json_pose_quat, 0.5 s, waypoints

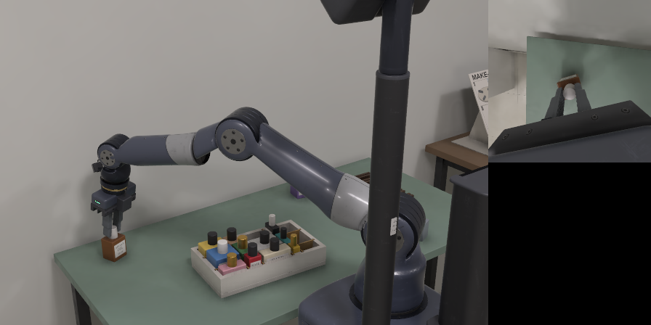R 648 381 81, 18 7 -98, 40 -92 1, 23. Base. Camera -799 908 899, 77 -49 -39, -55 -84 -2
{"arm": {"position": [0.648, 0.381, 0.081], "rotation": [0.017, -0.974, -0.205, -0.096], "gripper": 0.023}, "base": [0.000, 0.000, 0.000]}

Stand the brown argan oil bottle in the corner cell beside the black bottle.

{"arm": {"position": [0.647, 0.382, 0.089], "gripper": 0.000}, "base": [0.000, 0.000, 0.001]}
